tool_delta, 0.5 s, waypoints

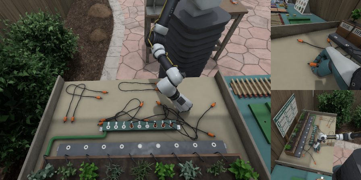R 266 741 389, 33 90 28, 63 1 -77, 3, tips 15 32 124, 16 58 125, 7 44 72, -10 40 64, -21 39 57. Base. Camera 758, -4 83 56, 100 4 0

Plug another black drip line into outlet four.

R513498474499498497497t502515496i502486495m500500494r500500496l500501496 B500500500
